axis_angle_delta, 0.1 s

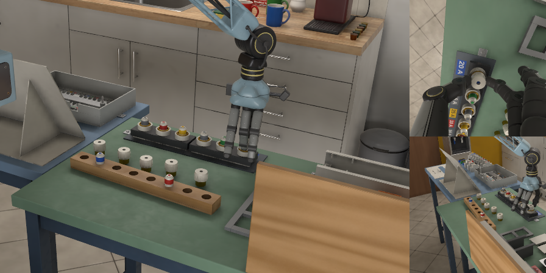R 884 -190 73, -2 -2 -100, -96 -29 3, 27, tips 0 -25 175, 30 95 176, 0 25 178, -30 106 172. Camera -410 -792 742, 79 45 -43, 51 -86 5

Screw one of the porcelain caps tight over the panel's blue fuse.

position: 0.0 0.0 0.2; rotation: 0.00 0.01 -1.00 0.5; gripper: 1.3; thumb: 0.0 0.2 -0.1; index: 0.0 0.0 0.0; middle: 0.0 -0.3 -0.1; ring: 0.0 0.1 0.0
